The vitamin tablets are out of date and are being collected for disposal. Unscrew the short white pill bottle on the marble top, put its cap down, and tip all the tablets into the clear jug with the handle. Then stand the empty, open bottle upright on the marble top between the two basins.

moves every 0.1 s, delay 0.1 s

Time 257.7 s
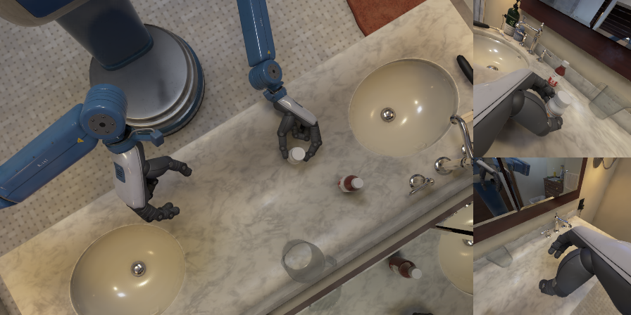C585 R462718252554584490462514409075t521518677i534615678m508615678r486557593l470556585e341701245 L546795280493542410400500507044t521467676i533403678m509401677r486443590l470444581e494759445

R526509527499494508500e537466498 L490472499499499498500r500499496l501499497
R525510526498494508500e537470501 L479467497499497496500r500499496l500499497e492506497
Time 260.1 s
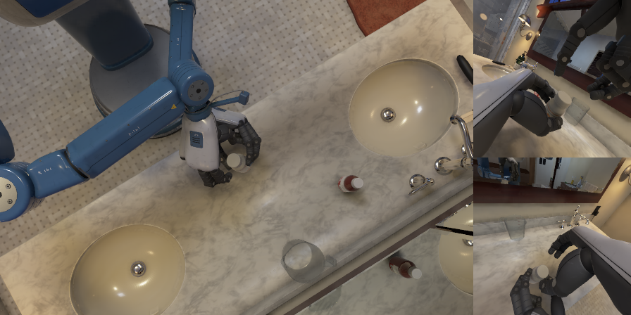C585 R490745273534594494476502403075t521518677i534615678m508615678r486557593l470556585e379684251 L499771272530528409407531480043t521467676i533404678m508402677r486440580l469441572e451776432

R501508500t500505500i500495500m500495500
R502515500500500501500t500505500i500495500m500495500
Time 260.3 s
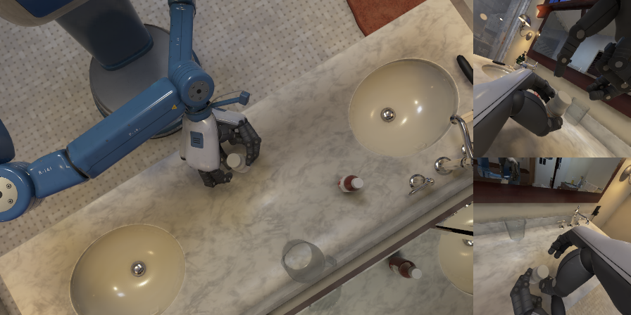C585 R490746273534594494476502403072t522520677i534613678m508613678r486557593l470556585e379685251 L499771272530528409407531480043t521467676i533404678m508402677r486440580l469441572e451776432

R503519500t500504500i500495500m500496500
R505521500i500498500m500498500
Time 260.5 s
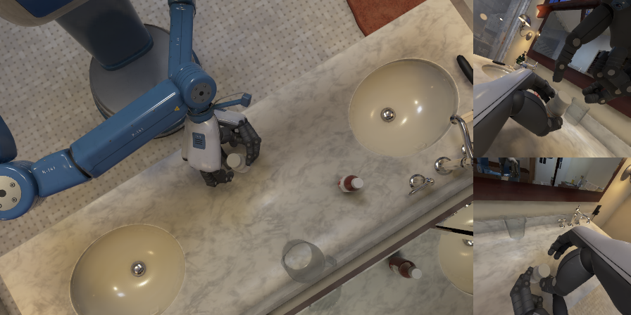C585 R491750272533594494476502403065t522523677i534610678m508610678r486557593l470556585e379686252 L499771272530528409407531479043t521467676i533404678m508402677r486440580l469441572e451776432

R505519499t500510499i500495500m500495499r500500497l500500497e505508505
R503514500t500501500i500497500m501497500r500500501l501500500
